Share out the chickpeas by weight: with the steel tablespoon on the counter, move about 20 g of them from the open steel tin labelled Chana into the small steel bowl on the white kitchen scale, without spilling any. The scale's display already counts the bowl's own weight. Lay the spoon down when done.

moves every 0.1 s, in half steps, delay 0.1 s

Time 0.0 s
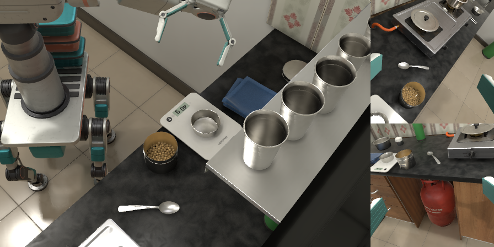C556 R351735414590532470468501405144e229753473 L506690425465555424407475525144e524728515

hold
L496504495
L489512489503502501500
L478526476506502504500
L464540462511504507500
L449558444514506510500
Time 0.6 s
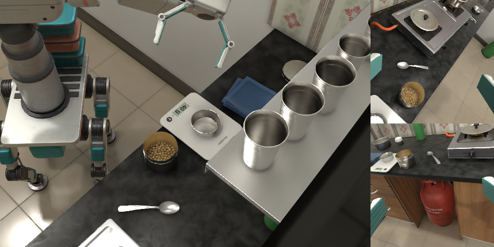C556 R351735414590532470468501405144e229753473 L504692423464556425407473525144e524728515

L435572430519506512500
L426582423520508514500
L422586418522508513500
L423586420521510511500
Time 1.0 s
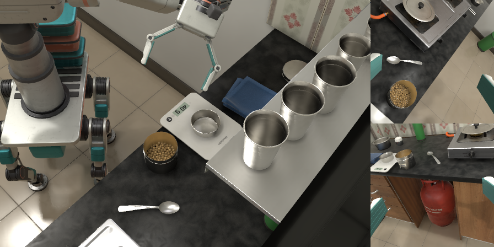C556 R351735414590533470468501405144e229753473 L496701414459560432409466525144e524727512

L429582426520512507500
L442572437517518500500e509458467
L452564448512522491500e511442466
L468552461509528484500e509436462
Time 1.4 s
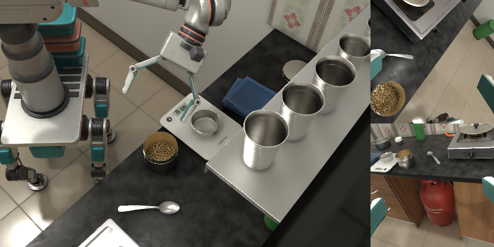C556 R351735413590533470468501405144e229753473 L484714402452566442413459527144e525721507

L480544471506530476500e503458456
L489538476505534473500e494478438
L490536478504536471500e487500432
L490538478505538468500
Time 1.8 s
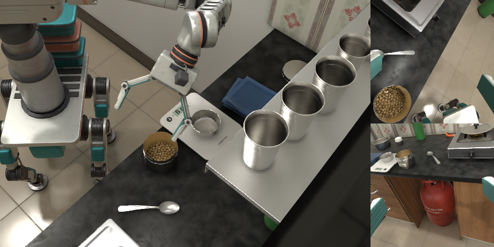C556 R351735414590532470468501405144e229753473 L480723396451575455414469541144e525714497

L487538477504538466500
L488536479504538466497
L488536479504538466500
L488536479506538466480
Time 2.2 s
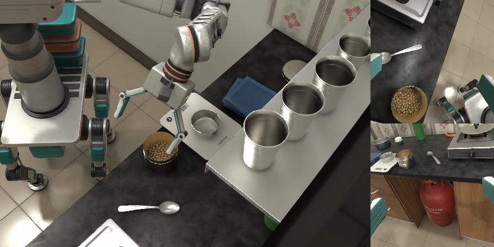C556 R351735414590532470468501405144e230753473 L478728393456583465419481556144e523714489

L490538478506538466500
L490536478508538465478
L490536478508536465500
L490536478508536465479
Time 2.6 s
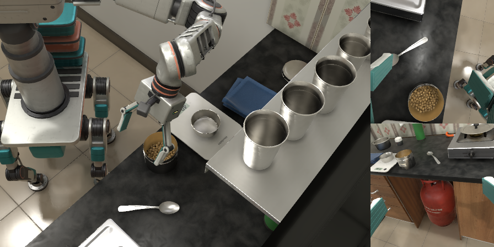C556 R351735414590532470468501405144e229753473 L476735390467592477432494573106e518712476

L490536478508536465500
L490538478509534462479
L490536478509534462500
L490536478509534462479
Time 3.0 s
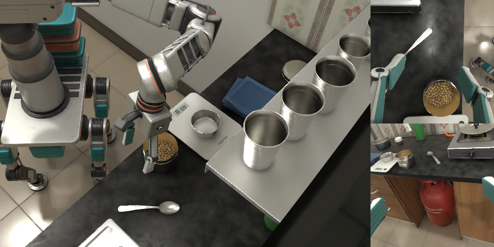C556 R351735414590532470468501405144e229753473 L475740386480597486445501584077e515709469

L491536478509534462500
L491536478509534462483
L490538478509534462500e468464454
L489540476510534464500e466462455
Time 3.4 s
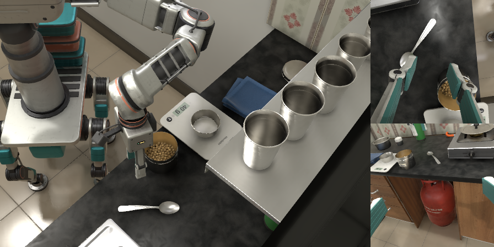C556 R351735414590532470468501405144e229753473 L473746383501600494465506593042e508704458

L488548475510534464500e461464453
L484562470509532469500e456478451
L480580465510530470500e447490445
L476594464511526472500e443502445
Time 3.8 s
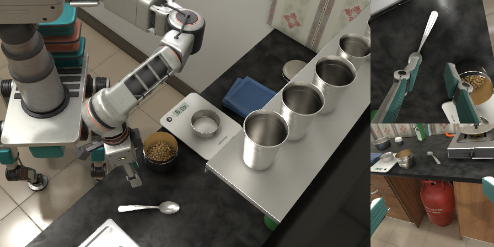C556 R351735414590532470468501405144e229753473 L471753379517599497481506598042e504700452

L476604464510524475500e438518444
L477604468509520479500e440520450
L482596475507516485500e452524463
L487580483
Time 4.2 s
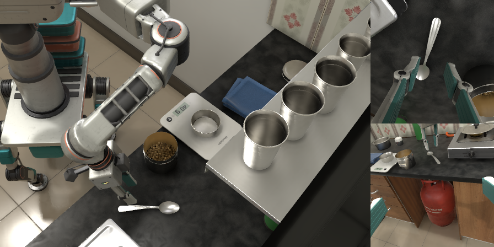C556 R351735413590532470468501405144e229753473 L468768373530595500495501600042e494701444

L494558489
L498536494
L499518498
hold
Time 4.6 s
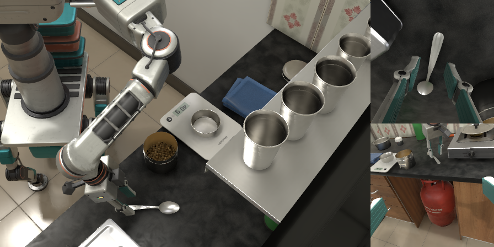C556 R351735414590532470468501405144e229753473 L466779371534594501499500600042e490704440

hold
hold
hold
L501508502500502500497
L501516502500502500494
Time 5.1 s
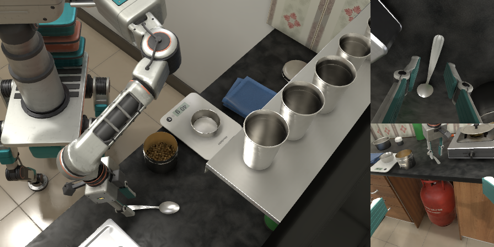C556 R351735414590532470468501405144e229753473 L466780371534594500500500600042e490705440

L501528502
L501534502
L501532502
L501526502
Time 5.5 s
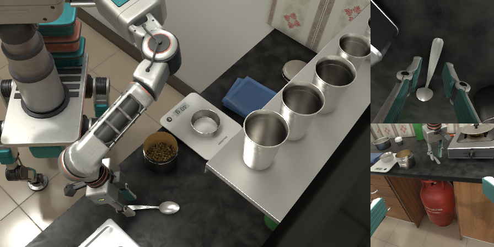C556 R351735414590532470468501405144e229753473 L466783371534594500500500600036e490707441

hold
hold
hold
L500500500500500500464
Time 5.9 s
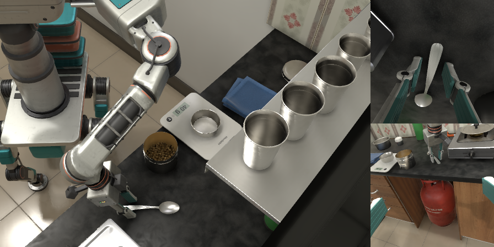C556 R351735414590532470468501405144e229753473 L466787372534594500500500600036e489709441

hold
hold
hold
hold
hold
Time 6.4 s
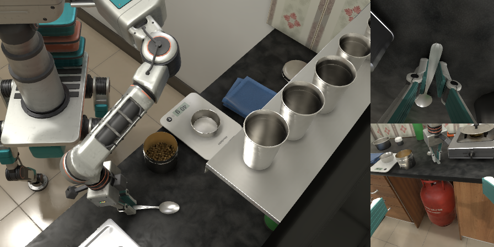C556 R351735414590532470468501405144e229753473 L466787372534594500500500600014e489709441

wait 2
L499488498501498502500
L500472496500496506500
L502442493499492513500
L505418490498488522500
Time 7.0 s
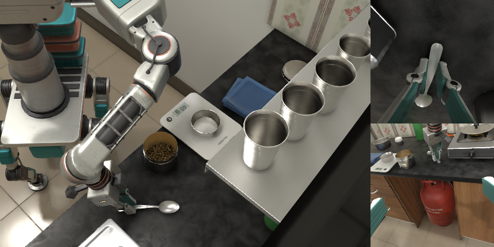C556 R351735413590532470468501405144e230753473 L466784371532595500499500600014e490708441

L506402487496482529500
L508396486495476532500
L510396486494472534500
L512396487494470534500
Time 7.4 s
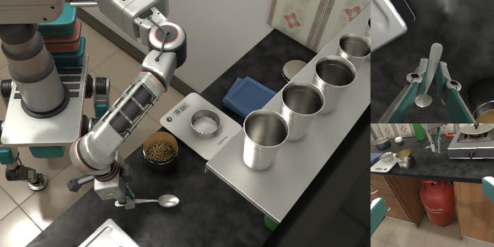C556 R351735414590532470469501405144e229753473 L467770369518598501489501599014e494702443

L515398490493468537500
L519402493492468535500
L518412502490468536500
L518422513487468535500
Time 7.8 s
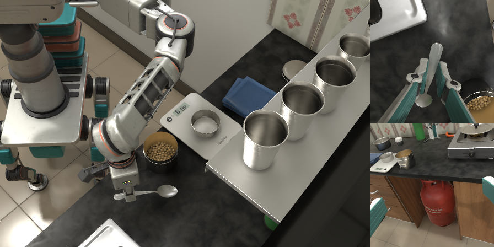C556 R351735414590532470469501405144e229753473 L469754368499600498472501596014e498698447

L513438529486470535500
L511450545481470535500e572530584
L507462559480470533500e578540603
L508468567479470534500
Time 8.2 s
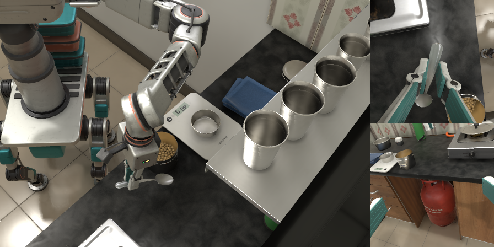C556 R351735414590532471469501405144e229753473 L471744372481597488456503590014e507698456

L511472573479472534500
L510474577479472534500
L511476579479472534500
L512478581479472534500
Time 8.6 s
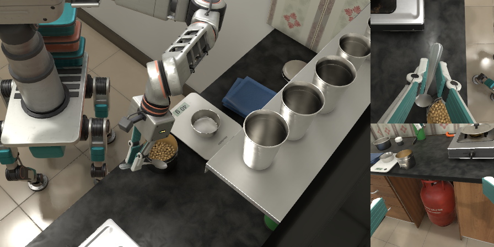C556 R351735413590532471469501405144e229753473 L473739385466589470440504580014e522705481

L512482581478472532500
L510484577480474531500
L507488564484480525500
L505490547490486519500
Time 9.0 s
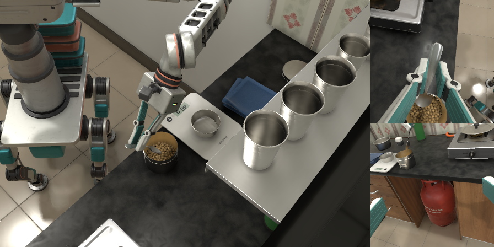C556 R351735414590532471469501405144e229753473 L475737396458580456429502571014e527702500

L502496527493492511500
L503498514
L502500506
hold
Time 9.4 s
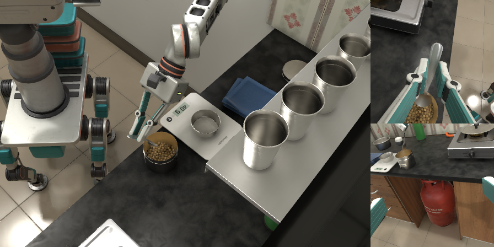C556 R351735414590532471469501405144e229753473 L475736401456575451426500567014e528697513

hold
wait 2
L497516499
L497532499
L495562498498500501500
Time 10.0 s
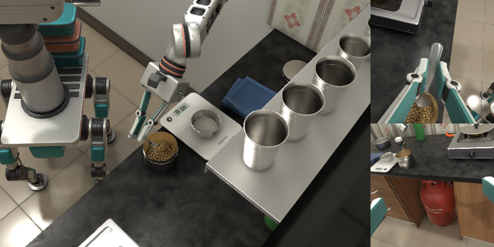C556 R351735414590532470469501405144e229753473 L476736401456575451426500567014e528697513

L495580498
L497586499
L500580500
L507568502
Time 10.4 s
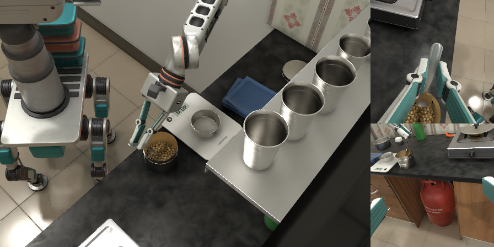C556 R351735414590532470468501405144e229753473 L475747400455574451426500567014e528697513

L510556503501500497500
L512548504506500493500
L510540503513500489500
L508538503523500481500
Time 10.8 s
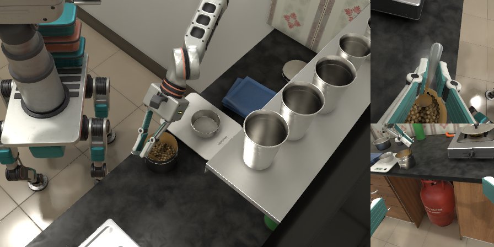C556 R351735414590532470468501405144e229753473 L476757401456575451426501567014e528698513

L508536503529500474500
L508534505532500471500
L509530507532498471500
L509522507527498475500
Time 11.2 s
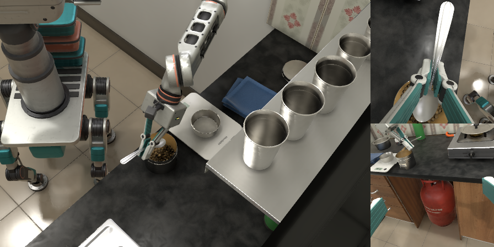C556 R351735413590533470468501405144e229753473 L477763401465585462427500568005e528703506

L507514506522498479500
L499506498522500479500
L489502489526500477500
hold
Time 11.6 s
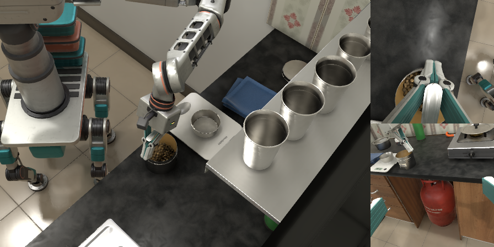C556 R351735414590532470468501405144e229753473 L478766402478594475426500567000e526708494

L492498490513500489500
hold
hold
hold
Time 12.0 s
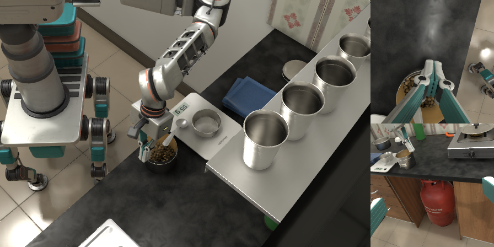C556 R351735414590532470468501405144e229753473 L477766401484597482426500567000e524710488

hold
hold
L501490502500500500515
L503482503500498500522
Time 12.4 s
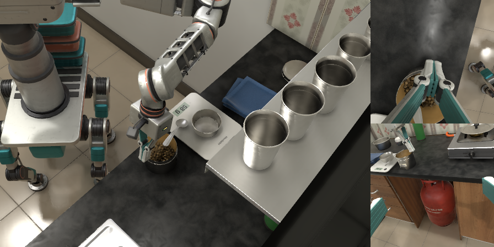C556 R351735414590532470469501405144e229753473 L477766401484597482426500567000e524710488

L513472512502492499500
L526470524504482499529
L545476541505470496500
L558484553507460495503
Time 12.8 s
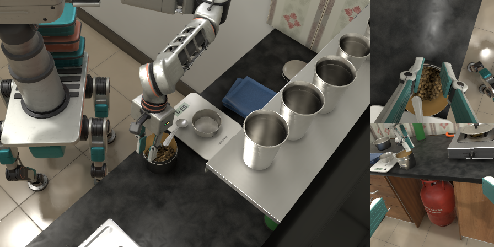C556 R351735414590532470469501405144e229753473 L479762403485597482423500563029e524708489

L563494559507456495500
L562500558507458495500
L547506546507468497500
L533508530506478498500
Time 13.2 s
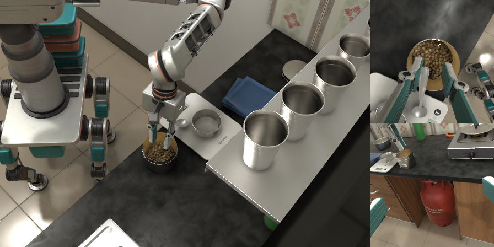C556 R351735414590532470469501405144e229753473 L490761412492598483409500542032e527703501

L517506517
hold
hold
hold
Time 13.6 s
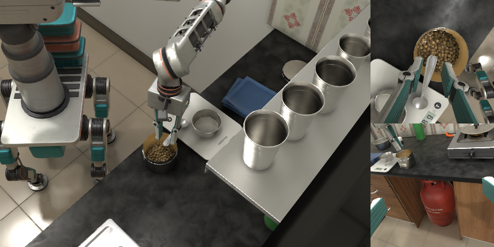C556 R351735414590532470469501405144e229753473 L492761414493599484407500538032e528703503

hold
L499508498500500500495
L499514498500502500493
L499524496
L499528496
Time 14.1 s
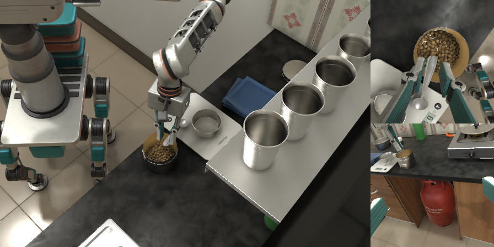C556 R351735414590532470468501405144e229753473 L492763414494599484408500538025e528703503

L499526496
L499520496
hold
hold
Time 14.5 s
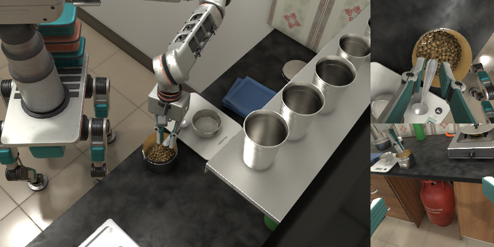C556 R351735414590532470468501405144e229753473 L492767414493599485408500539025e527704502

hold
L500500500500502500475
hold
hold
hold
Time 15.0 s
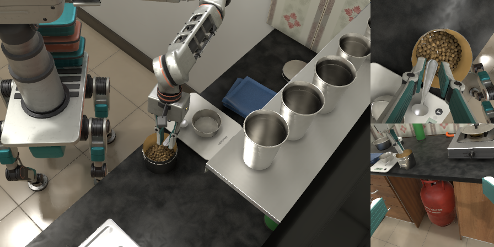C556 R351735414590532470468501405144e229753473 L492767414493599485408500539016e527704502

hold
hold
L500490500
L500476500498500501500
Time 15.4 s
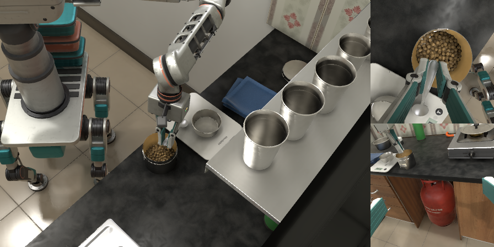C556 R351735414590532470468501405144e229753473 L492767414493599485408500539015e527704502

L494450496496502501500
L486426490494506502500
L471402481489512506500
L457388471484518508500
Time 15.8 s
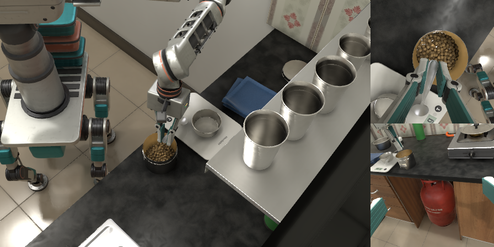C556 R351735414590532470468501405144e229753473 L491761413493598483408500540015e528703502

L449390466479524512500
L443402464474528516500
L445422463472530521500
L448440464469530525500
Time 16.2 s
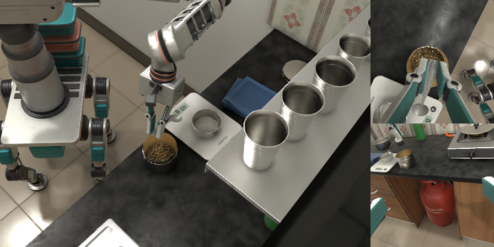C556 R351735414590532470468501405144e230753473 L484744408485596475414500550015e527702500

L452454465468530527500
L456464468466530528500
L461468470466530528500
L465474475469528527500
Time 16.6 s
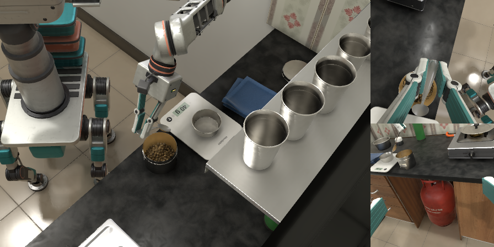C556 R351735414590532470469501405144e229753473 L475735402465586462425498566015e528700504

L473480480474522523500
L483484483480516516500
hold
L496496495493504505500
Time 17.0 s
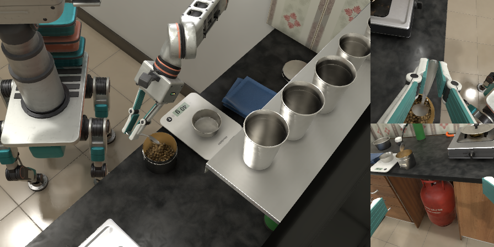C556 R351735414590532470468501405144e229753473 L471732399451576457433499574015e528700506

hold
hold
L500500500
hold
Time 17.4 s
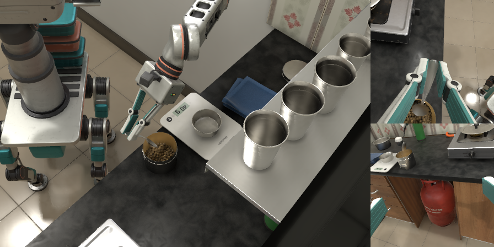C556 R351735414590532470468501405144e229753473 L470731399449573455434500575015e528699507

L500502500
L498514501
L496532501
L494560500
L494580500499502503500
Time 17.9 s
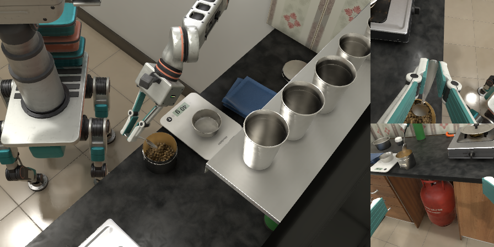C556 R351735414590532470468501405144e229753473 L470734399449574455434500575015e528699507

L497586499
L502580499
L508566499500500500500
L511556500503498497500
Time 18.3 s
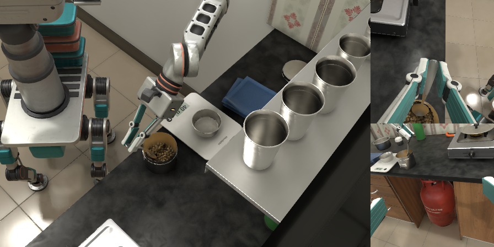C556 R351735414590532470468501405144e229753473 L470747399448573456435500576015e528700508

L511546500505498492500
L509544501510500488500
L504542500517500478500
L503542501525500471500
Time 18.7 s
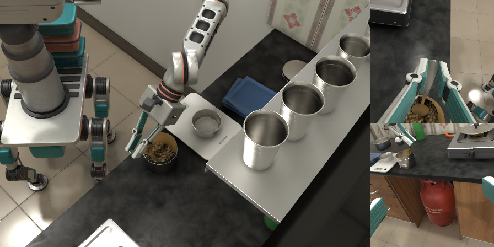C556 R351735414590532470468501405144e229753473 L471755399451576458435500576015e528701507

L504540500530500465500
L504540500530500465500e484530425
L504534500525500471500e485520433
L503526501522498474500
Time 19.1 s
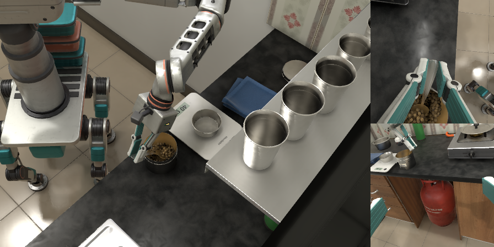C556 R351735413590532470468501405144e229753473 L472761399465589470435500576015e527707498

L496516495521500475500
L487508488524500472500
L478504481528500468500
L471504475531500465500
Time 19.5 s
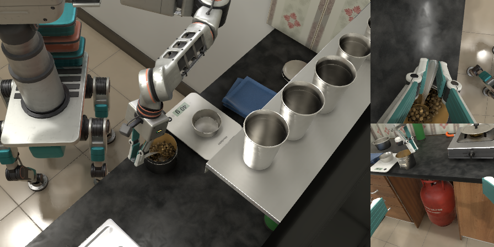C556 R351735414590532470468501405144e229754473 L471764398478596481435500576015e524709487

L465502470531500463500
L461502470529500463500
L454504479528500466500
L455508487527500469500
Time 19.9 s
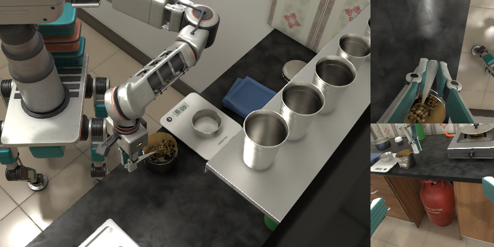C556 R351735413590533470468501405144e230754473 L466765394496600498435499576015e515709468

L476514475527500469500
L501518459526500467500
L505516468528500466500
L496510489528500466500
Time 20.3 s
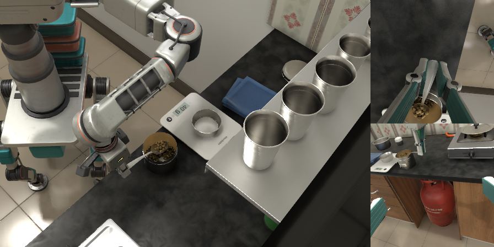C556 R351735414590533470468501405144e229754473 L462767389514598513435499576015e503705452

L487500505523500470500e434460444
L490494508517500478500e451462461
L497492503510500488500
L501496502
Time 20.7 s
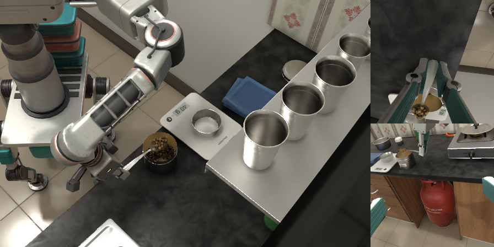C556 R351735414590532470468501405144e229754473 L461767389529592525435500576015e491698441

hold
hold
hold
hold
